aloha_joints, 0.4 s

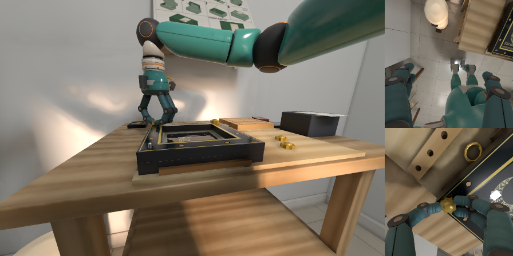R joints 108 44 -60 84 85 -100 -156, 567 -75 849, 0 0 -100, -78 -62 0, 19, tips 0 -20 130, 12 16 130, -12 16 130. L joints 149 83 -76 120 -50 104 -15, 359 192 1070, 0 0 -100, 0 -100 0, 126, tips 0 75 145, 12 -74 147, -12 -74 147. Torso joints 352. Base. Camera 177 -34 925, 91 -36 -22, -37 -93 0
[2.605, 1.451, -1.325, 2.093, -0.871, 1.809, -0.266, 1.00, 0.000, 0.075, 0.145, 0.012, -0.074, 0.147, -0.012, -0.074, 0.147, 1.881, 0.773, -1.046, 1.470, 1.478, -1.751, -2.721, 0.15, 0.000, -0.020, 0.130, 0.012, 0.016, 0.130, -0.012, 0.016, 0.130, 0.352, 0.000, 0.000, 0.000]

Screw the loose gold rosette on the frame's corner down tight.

[2.605, 1.451, -1.325, 2.092, -0.871, 1.809, -0.267, 1.00, 0.000, 0.075, 0.145, 0.012, -0.074, 0.147, -0.012, -0.074, 0.147, 1.857, 0.754, -1.005, 1.466, 1.445, -1.780, -1.881, 0.03, 0.000, -0.012, 0.126, 0.012, 0.007, 0.126, -0.012, 0.008, 0.126, 0.352, 0.000, 0.000, 0.000]
